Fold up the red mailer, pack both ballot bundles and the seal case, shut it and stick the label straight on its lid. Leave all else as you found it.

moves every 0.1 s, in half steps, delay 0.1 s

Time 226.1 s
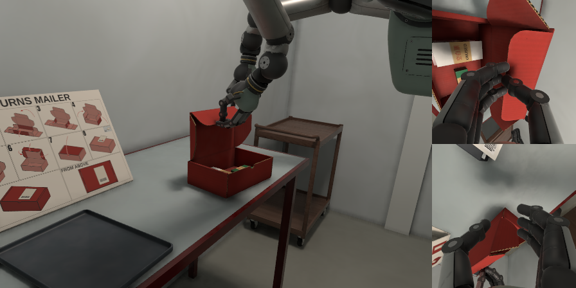C516 R526547553492599491599509508043t500469645i523529647m500529647r477529647e602452543 L509552497451577542442436550000t500505643i523498645m500491648r477500645e503448429

hold
L502492499497500495500t500502500i500497500m500501499r500497500
R501502497 L503476498491500489500t500512501i500488501m500491500r500487501
R501502494 L503456498485500481500t500520501i500478501m500484500r500479501
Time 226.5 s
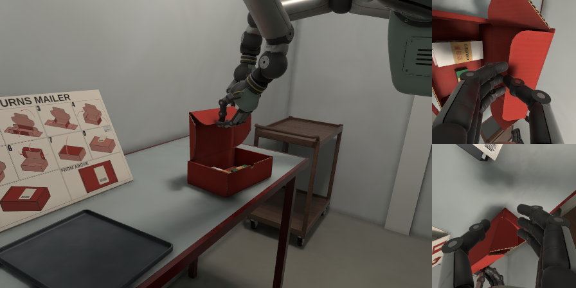C516 R526547553492599491599509508043t500469645i523529647m500529647r477529647e602452543 L509551497452578541441437550000t500507643i523496646m500493648r477497646e503447428

R500504493 L502440499479500475500t500519501i500482500m500480499r500477500
R501504494 L497426502477500472500t500520500i500484500m500484499r500484500e501448466
R501504494 L491416508476502470500t500513500r500491500e509448473
R501502494 L483420504478506474500t500506500r500496500
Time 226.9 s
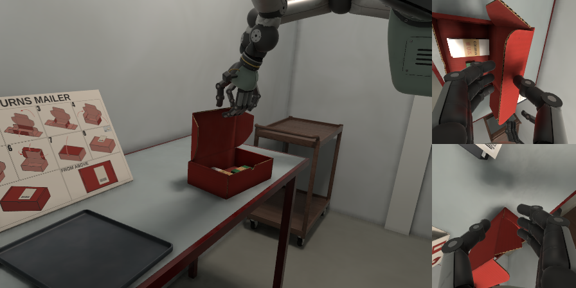C516 R526548552492599491599509508043t500469645i523529647m500529647r477529647e602452543 L509539496466589529432455558035t500526644i523476647m500474647r477475646e502438421

R501504494 L475434490481516479500t500501500
R500502493 L462460482486526485500t500499501m500500499
R499504491 L449490476492532491500m500501500
R500504493 L443506475493534493500t500499500
